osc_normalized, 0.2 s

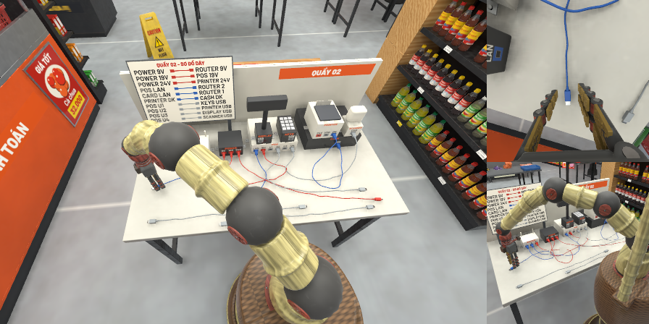R 671 363 843, 0 0 -100, -99 -14 0, 46. Base. Camera 47 170 1733, 54 -21 -82, -36 -93 1

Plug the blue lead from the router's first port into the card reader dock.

[-0.001, 0.001, -0.084, 0.000, 0.000, 0.000, 0.58, 0.000, 0.000, 0.000]
